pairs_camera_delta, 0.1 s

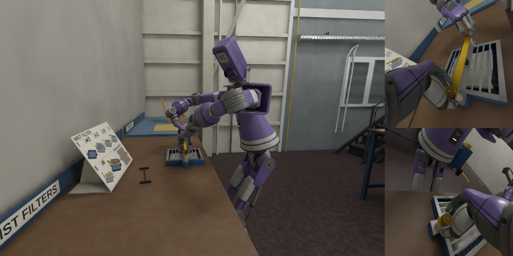R -68 84 1429, 1 98 18, 79 10 -60, 42, tips 15 18 125, 23 75 126, 6 75 126, -10 40 65. L -41 135 1166, 1 98 19, 71 13 -69, 42, tips 15 -19 124, 24 -75 125, 7 -75 125, -10 -41 66. Base. Camera 465, 0 -98 -19

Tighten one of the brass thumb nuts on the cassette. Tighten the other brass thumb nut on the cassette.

R: position x=+0 y=+0 z=+0 rotation rx=+0.2 ry=-19.1 rz=-3.2 grip=+1 thumb thumb_x=+0 thumb_y=-1 thumb_z=+0 middle middle_x=+0 middle_y=+0 middle_z=+0 ring ring_x=+0 ring_y=+0 ring_z=+0 | L: position x=-1 y=+0 z=+0 rotation rx=+0.0 ry=-19.2 rz=-3.9 grip=-1 thumb thumb_x=+0 thumb_y=+0 thumb_z=+0 index index_x=+0 index_y=+0 index_z=+0 middle middle_x=+0 middle_y=+0 middle_z=+0 ring ring_x=+0 ring_y=-1 ring_z=-1 | base forward=+0 left=+0 turn_left=+0.0
